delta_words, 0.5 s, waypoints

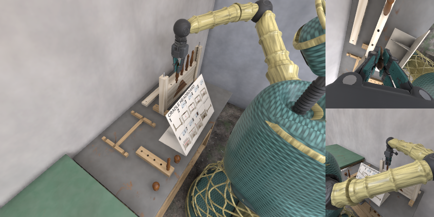R 101 591 869, -1 100 -1, 89 0 -45, 10. Base. Camera 919, 1 74 68, 100 -2 0

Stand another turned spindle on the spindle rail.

R right 4 down 8 away 62 cw 8 close 10 B500500500
